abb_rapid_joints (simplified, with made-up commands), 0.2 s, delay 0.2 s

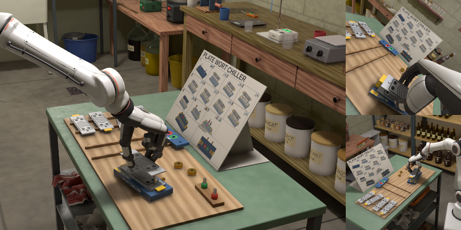R joints 47 13 107 28 44 -79, 527 -355 94, 0 1 -100, 99 -12 -1, 45, tips 22 32 176, 34 98 178, 9 98 178, -15 61 79, -31 59 72. Torso joints 459. Base. Camera -363 -1322 806, 66 63 -40, 70 -72 3
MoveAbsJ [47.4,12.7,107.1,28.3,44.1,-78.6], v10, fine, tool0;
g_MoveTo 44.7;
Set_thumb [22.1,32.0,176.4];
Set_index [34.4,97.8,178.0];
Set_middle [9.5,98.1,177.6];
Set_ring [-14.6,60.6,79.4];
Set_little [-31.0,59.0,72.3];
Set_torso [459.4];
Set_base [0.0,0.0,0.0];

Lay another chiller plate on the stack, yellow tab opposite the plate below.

MoveAbsJ [47.4,13.4,107.6,29.6,43.0,-79.6], v30, fine, tool0;
g_MoveTo 30.0;
Set_thumb [25.5,66.0,166.4];
Set_index [31.8,80.5,173.6];
Set_middle [8.6,82.8,172.4];
Set_ring [-14.2,60.5,79.2];
Set_little [-30.0,58.7,73.0];
Set_base [0.0,-0.1,0.0];
